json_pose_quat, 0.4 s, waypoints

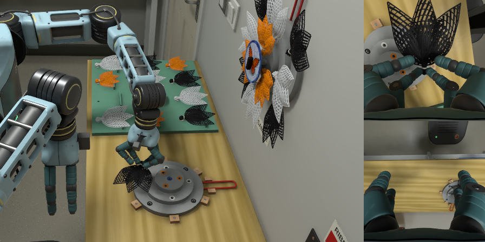R 249 -263 301, 0 0 -100, 0 100 0, 112, tips 19 -66 131, 19 66 131, -19 66 131, -19 -66 131. L 430 -23 98, -8 -15 -99, -93 36 2, 28, tips 19 22 109, 19 -22 109, -19 -11 130, -19 10 130. Base. Camera 323 -842 926, 20 76 -62, 98 -16 11
{"right": {"position": [0.249, -0.263, 0.301], "rotation": [0.001, 0.000, -1.000, 0.000], "gripper": 0.112, "thumb": [0.019, -0.066, 0.131], "index": [0.019, 0.066, 0.131], "middle": [-0.019, 0.066, 0.131], "ring": [-0.019, -0.066, 0.131]}, "left": {"position": [0.430, -0.023, 0.098], "rotation": [0.074, 0.563, -0.822, 0.040], "gripper": 0.028, "thumb": [0.019, 0.022, 0.109], "index": [0.019, -0.022, 0.109], "middle": [-0.019, -0.011, 0.130], "ring": [-0.019, 0.010, 0.130]}, "base": [0.000, 0.000, 0.000]}

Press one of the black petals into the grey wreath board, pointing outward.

{"left": {"position": [0.448, -0.099, 0.054], "rotation": [0.082, 0.387, -0.918, 0.032], "gripper": 0.027, "index": [0.019, -0.021, 0.109], "middle": [-0.019, 0.001, 0.125], "ring": [-0.019, -0.001, 0.125]}}
